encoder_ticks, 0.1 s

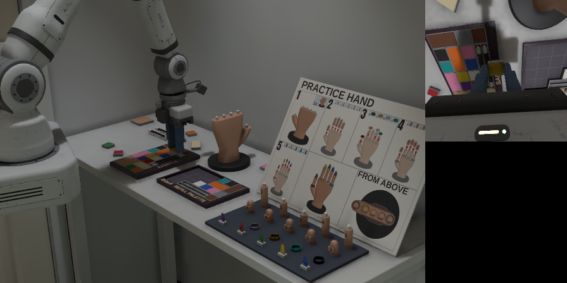R joints -22 39 121 1 19 4, 469 167 57, 0 1 -100, 29 -96 -1, 27. Torso joints 522. Base. Camera -34 -1532 737, 31 88 -35, 94 -35 -4
1797,2495,3430,2063,2263,2092,27,522,0,0,2048

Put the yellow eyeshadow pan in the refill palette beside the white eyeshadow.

1885,2484,3461,2057,2248,2004,25,522,0,0,2048
